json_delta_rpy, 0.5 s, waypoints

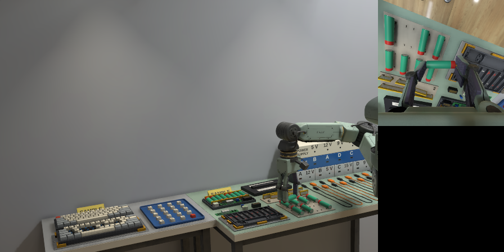R 578 102 872, 0 0 -100, -6 100 0, 64. Camera -548 1328 1453, 81 -56 -18, -58 -82 -6

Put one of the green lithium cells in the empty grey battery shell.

{"arm": {"position": {"x": 31.7, "y": 54.9, "z": -3.9}, "rotation": {"roll": 0.1, "pitch": -0.4, "yaw": 61.0}, "grip": 0.50}}
